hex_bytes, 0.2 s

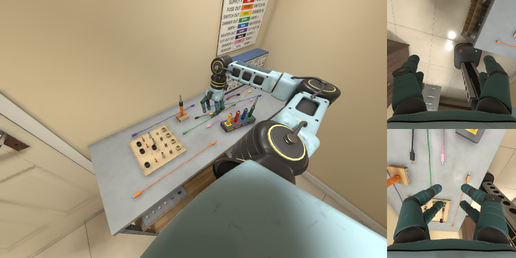R 88 440 490, -10 99 -10, 71 0 -70, 34, tips 19 -25 131, 19 25 131, -19 25 131, -19 -25 131. L -433 291 -79, 0 100 0, 62 0 78, 112, tips 19 66 131, 19 -66 131, -19 -66 131, -19 66 131. Base. Head -52 50. Camera 619, 0 76 65, 100 0 0

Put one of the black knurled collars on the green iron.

60870F8DB7D57D6703B3D800800800800800800800800800800800800800800800800800800000800800800800800800800800800800800800800800800800800
